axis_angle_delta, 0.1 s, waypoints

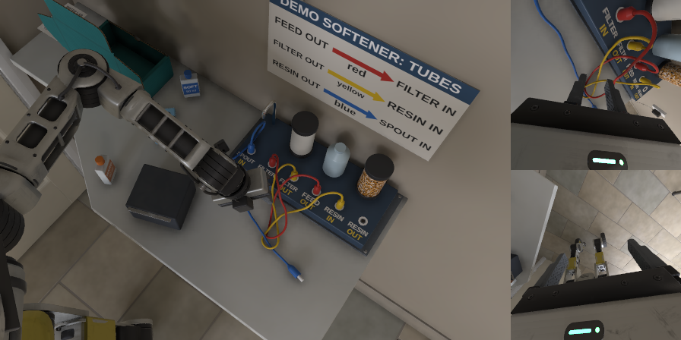R 371 -159 269, 0 0 -100, 0 -100 0, 110. L 491 296 86, 38 3 -92, 92 -7 38, 35. Base. Camera 427 -75 1005, 7 44 -90, 99 -16 0

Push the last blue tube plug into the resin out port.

right position: 0.0 0.0 0.0
left position: 1.4 -4.7 -0.8; rotation: -0.88 0.06 0.47 28.3
base: 0.0 0.0 0.0
